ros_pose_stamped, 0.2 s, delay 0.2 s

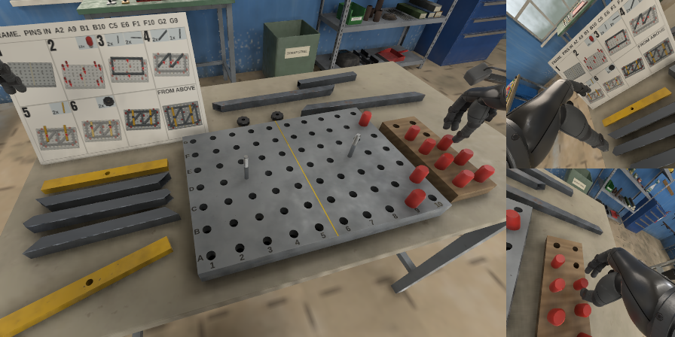R 579 -472 83, 0 0 -100, 97 -25 0, 30, tips 15 24 125, 23 69 126, 6 69 125, -10 40 66, -21 39 60. L 458 388 232, 0 0 -100, -96 -29 0, 96, tips 15 12 123, 23 -106 124, 6 -106 125, -10 -41 66, -22 -39 60. Base. Head 0 41. Camera 141 0 439, 67 0 -74, 0 -100 0
right_pose: {position: {x: 0.5788, y: -0.4718, z: 0.0835}, orientation: {x: 0.791, y: 0.612, z: -0.001, w: 0.002}}
right_gripper: {position: 0.0300}
right_thumb: {thumb_x: 0.0148, thumb_y: 0.0243, thumb_z: 0.1248}
right_index: {index_x: 0.0234, index_y: 0.0694, index_z: 0.1257}
right_middle: {middle_x: 0.0059, middle_y: 0.0694, middle_z: 0.1254}
right_ring: {ring_x: -0.0097, ring_y: 0.0398, ring_z: 0.0657}
right_little: {little_x: -0.0210, little_y: 0.0388, little_z: 0.0597}
left_pose: {position: {x: 0.4585, y: 0.3880, z: 0.2323}, orientation: {x: 0.805, y: -0.594, z: -0.002, w: 0.001}}
left_gripper: {position: 0.0960}
left_thumb: {thumb_x: 0.0150, thumb_y: 0.0123, thumb_z: 0.1230}
left_index: {index_x: 0.0232, index_y: -0.1056, index_z: 0.1243}
left_middle: {middle_x: 0.0059, middle_y: -0.1062, middle_z: 0.1253}
left_ring: {ring_x: -0.0103, ring_y: -0.0405, ring_z: 0.0660}
left_little: {little_x: -0.0218, little_y: -0.0386, little_z: 0.0595}
base: {forward: 0.0000, left: 0.0000, turn_left: 0.000}
head: {pan: 0.000, tilt: 0.709}

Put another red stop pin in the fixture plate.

right_pose: {position: {x: 0.5783, y: -0.4723, z: 0.0571}, orientation: {x: 0.793, y: 0.609, z: -0.001, w: 0.001}}
right_gripper: {position: 0.0039}
right_thumb: {thumb_x: 0.0148, thumb_y: 0.0323, thumb_z: 0.1248}
right_index: {index_x: 0.0234, index_y: 0.0616, index_z: 0.1257}
right_middle: {middle_x: 0.0059, middle_y: 0.0624, middle_z: 0.1254}
right_ring: {ring_x: -0.0097, ring_y: 0.0400, ring_z: 0.0649}
right_little: {little_x: -0.0208, little_y: 0.0387, little_z: 0.0597}
left_pose: {position: {x: 0.4585, y: 0.3877, z: 0.2325}, orientation: {x: 0.805, y: -0.594, z: -0.001, w: 0.001}}
left_thumb: {thumb_x: 0.0150, thumb_y: 0.0120, thumb_z: 0.1231}
left_index: {index_x: 0.0226, index_y: -0.1057, index_z: 0.1242}
left_middle: {middle_x: 0.0055, middle_y: -0.1062, middle_z: 0.1253}
left_ring: {ring_x: -0.0104, ring_y: -0.0406, ring_z: 0.0660}
left_little: {little_x: -0.0214, little_y: -0.0386, little_z: 0.0601}
base: {forward: -0.0001, left: -0.0001, turn_left: 0.000}
head: {pan: 0.002, tilt: 0.709}
